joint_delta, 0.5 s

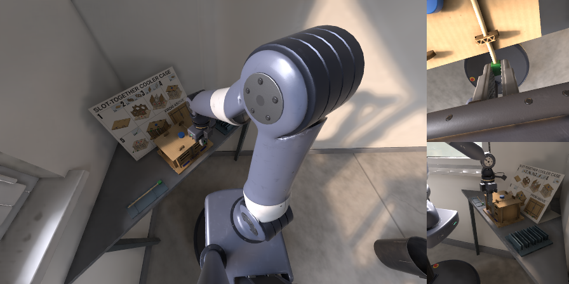R joints -29 21 105 0 54 -14, 369 175 933, -1 -1 -100, 69 -72 -1, 13. Torso joints 474. Base. Camera 10 150 1486, 54 -3 -84, -5 -100 0

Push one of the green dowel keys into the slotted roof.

R495518473500507505487 B500500500
